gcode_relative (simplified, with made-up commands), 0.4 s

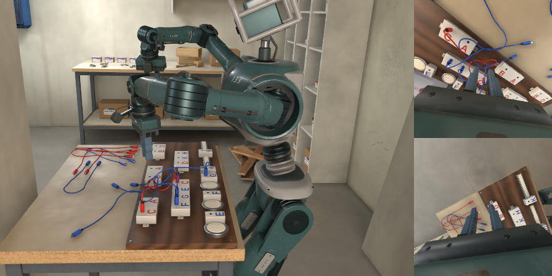R 405 -329 1138, -7 -26 -96, -97 25 0, 26. L 390 146 1023, -7 -3 -100, 39 -92 1, 20. Base. Camera 285 1222 1432, -6 -95 -31, -100 6 3

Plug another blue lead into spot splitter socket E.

T2 G91 G1 X21.6 Y-43.4 Z-1.5 A4.1 B-10.1 C-20.2 S20.2
